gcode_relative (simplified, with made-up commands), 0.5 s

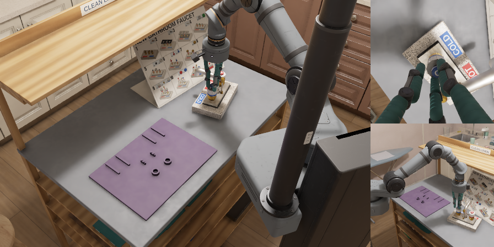R 621 52 129, 0 0 -100, 61 79 0, 25. Base. Camera -472 540 1072, 68 -23 -70, -32 -95 0

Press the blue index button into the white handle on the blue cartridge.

G91 G1 X-0.1 Y0.1 Z-7.0 A0.0 B0.0 C0.0 S14.1
